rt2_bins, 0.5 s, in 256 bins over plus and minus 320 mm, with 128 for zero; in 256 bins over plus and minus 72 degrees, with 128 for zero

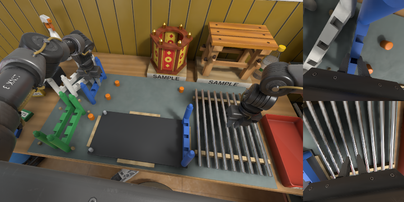R 469 -305 118, 0 0 -100, 1 -100 0, 20. L 652 419 75, 0 -5 -100, 1 -100 5, 24. Base. Head 9 54. Camera 122 11 717, 58 9 -81, 15 -99 0

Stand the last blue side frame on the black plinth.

0 128 128 128 128 128 128 209 122 126 142 128 128 129 255 128 128 128 128 128
